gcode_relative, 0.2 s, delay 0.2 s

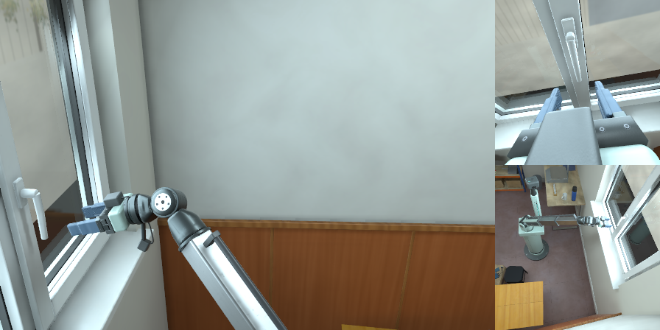R 543 871 1554, 0 97 -26, 100 0 0, 66. Camera -317 407 2099, 91 8 -41, 9 -100 0

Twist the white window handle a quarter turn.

G91 G1 X-0.3 Y29.1 Z-10.2 A-3.2 B0.2 C0.0 S42.3
